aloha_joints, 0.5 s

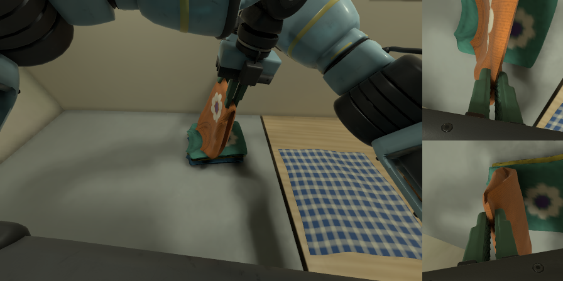R joints 127 1 -67 36 102 -96 -151, 640 14 1049, -10 48 -87, 17 -85 -49, 8. L joints 152 -1 -105 72 116 -96 77, 516 -12 1051, 7 20 -98, 18 -96 -19, 7. Torso joints 355. Base. Head 6 49. Camera 210 8 1253, 66 7 -75, 10 -99 0
[2.657, -0.010, -1.833, 1.255, 2.033, -1.682, 1.348, 0.07, 2.225, 0.009, -1.163, 0.630, 1.777, -1.678, -2.631, 0.07, 0.355, 0.000, 0.000, 0.000, 0.100, 0.851]

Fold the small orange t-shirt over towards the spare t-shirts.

[2.704, 0.034, -1.776, 1.234, 2.053, -1.740, 1.317, 0.07, 2.370, -0.168, -1.165, 0.287, 1.743, -1.774, -2.749, 0.07, 0.355, 0.000, 0.000, 0.000, 0.101, 0.851]
